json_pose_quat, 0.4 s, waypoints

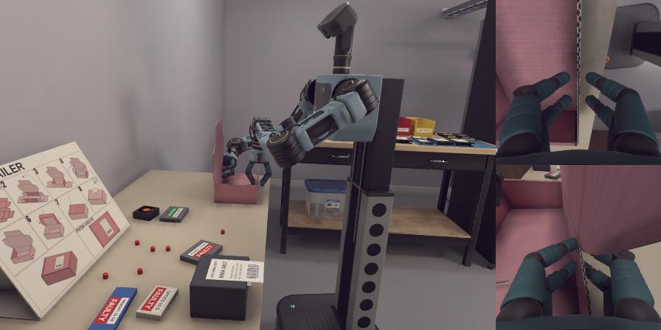R 485 -178 51, 32 87 -36, 95 -31 9, 0, tips 18 -7 129, 19 6 128, -19 5 129, -19 -7 128. L 342 -24 61, 2 0 -100, -99 12 -2, 20, tips 19 17 131, 19 -19 131, -19 -17 131, -19 18 131. Base. Camera 497 1247 464, -9 -96 -25, -100 8 3
{"right": {"position": [0.485, -0.178, 0.051], "rotation": [0.299, -0.653, -0.505, -0.479], "gripper": 0.000, "thumb": [0.018, -0.007, 0.129], "index": [0.019, 0.006, 0.128], "middle": [-0.019, 0.005, 0.129], "ring": [-0.019, -0.007, 0.128]}, "left": {"position": [0.342, -0.024, 0.061], "rotation": [0.009, -0.663, 0.749, -0.007], "gripper": 0.020, "thumb": [0.019, 0.017, 0.131], "index": [0.019, -0.019, 0.131], "middle": [-0.019, -0.017, 0.131], "ring": [-0.019, 0.018, 0.131]}, "base": [0.000, 0.000, 0.000]}

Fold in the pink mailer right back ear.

{"right": {"position": [0.485, -0.177, 0.048], "rotation": [0.294, -0.656, -0.508, -0.475], "gripper": 0.002, "thumb": [0.018, -0.011, 0.129], "index": [0.019, 0.010, 0.128], "middle": [-0.019, 0.009, 0.129], "ring": [-0.019, -0.011, 0.128]}, "left": {"position": [0.343, -0.024, 0.051], "rotation": [0.009, -0.663, 0.749, -0.009], "gripper": 0.002, "thumb": [0.019, 0.009, 0.131], "index": [0.019, -0.010, 0.131], "middle": [-0.019, -0.008, 0.131], "ring": [-0.019, 0.009, 0.131]}}
